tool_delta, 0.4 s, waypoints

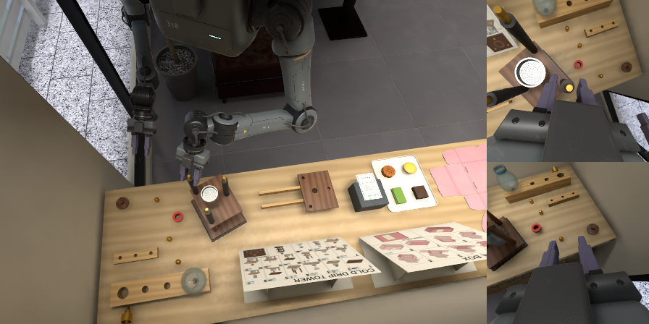R -387 938 486, -12 59 -80, -99 -9 9, 36. L -175 863 345, -20 86 -47, -93 -1 37, 36. Base. Camera 1164, 0 90 43, 100 0 0

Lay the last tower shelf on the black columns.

R500500500 L557490424500502498500 B500500500
